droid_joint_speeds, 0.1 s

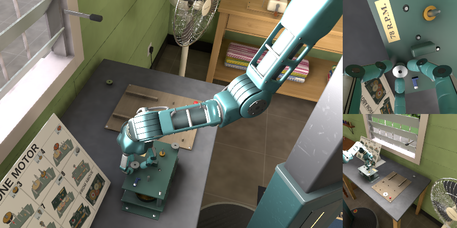R joints -87 16 74 -39 -83 -97, 173 417 98, 0 0 -100, -99 -11 0, 31, tips 0 -24 152, 21 12 152, -21 12 152. Torso joints 839. Base. Camera -383 618 892, 63 -34 -70, -40 -91 9

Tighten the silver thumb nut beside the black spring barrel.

[-0.03, 0.06, -0.12, -0.08, -0.15, 0.28, 0.84, 0.000, 0.000, 0.000, 0.000, 0.000, 0.000, 0.000, 0.000, 0.000, 0.000, 0.000, 0.000, 0.00]
